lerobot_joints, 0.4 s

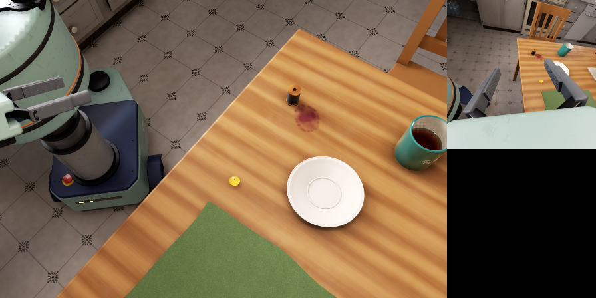R joints -8 29 10 131 62 69 -2, 293 283 296, -51 75 -41, 66 65 37, 80. Torso joints 178. Camera 636 504 727, -45 -1 -89, 11 99 -7
{"j1.pos": -7.5, "j2.pos": 29.5, "j3.pos": 9.7, "j4.pos": 131.0, "j5.pos": 62.4, "j6.pos": 69.3, "j7.pos": -2.2, "grip.pos": 100, "t1.pos": 178.0}

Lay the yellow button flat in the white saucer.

{"j1.pos": -8.3, "j2.pos": 30.3, "j3.pos": 10.0, "j4.pos": 131.6, "j5.pos": 65.7, "j6.pos": 66.6, "j7.pos": -1.8, "grip.pos": 50, "t1.pos": 178.0}
